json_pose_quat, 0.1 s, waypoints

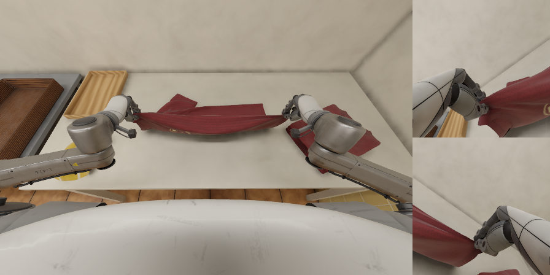R 497 -321 211, 41 0 -91, 91 0 41, 0, tips 17 40 135, 25 53 135, 8 52 136, -11 51 132. L 497 281 208, 41 0 -91, -91 0 -41, 0, tips 16 -37 134, 25 -53 135, 7 -53 137, -11 -51 132. Base. Head 0 60. Camera 119 0 675, 49 0 -87, 0 -100 0
{"right": {"position": [0.497, -0.321, 0.211], "rotation": [0.147, 0.692, 0.691, 0.148], "gripper": 0.000, "thumb": [0.017, 0.040, 0.135], "index": [0.025, 0.053, 0.135], "middle": [0.008, 0.052, 0.136], "ring": [-0.011, 0.051, 0.132]}, "left": {"position": [0.497, 0.281, 0.208], "rotation": [0.148, -0.692, 0.690, -0.148], "gripper": 0.000, "thumb": [0.016, -0.037, 0.134], "index": [0.025, -0.053, 0.135], "middle": [0.007, -0.053, 0.137], "ring": [-0.011, -0.051, 0.132]}, "base": [0.000, 0.000, 0.000], "head": [0.001, 1.052]}

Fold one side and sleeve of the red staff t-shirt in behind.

{"right": {"position": [0.495, -0.321, 0.207], "rotation": [0.148, 0.691, 0.691, 0.150], "thumb": [0.022, 0.077, 0.116], "index": [0.019, 0.033, 0.125], "middle": [0.006, 0.041, 0.130], "ring": [-0.011, 0.052, 0.132]}, "left": {"position": [0.496, 0.281, 0.204], "thumb": [0.018, -0.059, 0.126], "index": [0.022, -0.042, 0.131], "middle": [0.006, -0.045, 0.132], "ring": [-0.011, -0.052, 0.131]}, "head": [-0.015, 1.049]}
